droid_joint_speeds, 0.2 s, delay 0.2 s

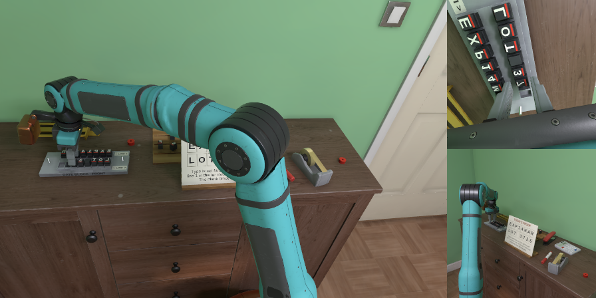R joints -55 18 89 5 68 -42, 494 656 54, -1 12 -99, -99 -10 0, 31. Camera -249 284 745, 76 -9 -64, -4 -99 9

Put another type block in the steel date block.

[0.28, -0.12, -0.01, -0.04, 0.22, -0.26, 0.72]
